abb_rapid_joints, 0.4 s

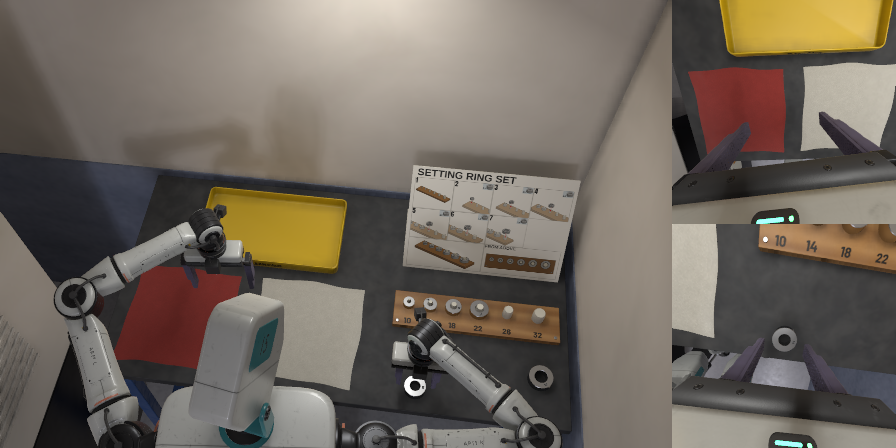R joints 84 90 -86 136 89 -89 52, 292 -348 67, 0 0 -100, -11 -99 0, 72. L joints 107 28 -97 87 -76 92 -122, 497 127 170, 0 0 -100, 0 -100 0, 128. Torso joints 350. Base. Camera -332 -199 1739, 54 3 -84, 3 -100 -2
T_ROB_R: MoveAbsJ [84.5,90.0,-86.5,136.1,88.7,-88.5,52.3], vmax, fine, tool0;
T_ROB_R: g_MoveTo 72.2;
T_ROB_L: MoveAbsJ [106.6,28.3,-96.8,86.7,-75.5,92.1,-122.1], vmax, fine, tool0;
T_ROB_L: g_MoveTo 128.0;
Set_torso [349.8];
Set_base [0.0,0.0,0.0];

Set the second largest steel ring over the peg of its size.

T_ROB_R: MoveAbsJ [77.6,88.8,-91.2,134.8,80.2,-80.4,53.0], vmax, fine, tool0;
Set_base [0.1,0.0,0.0];
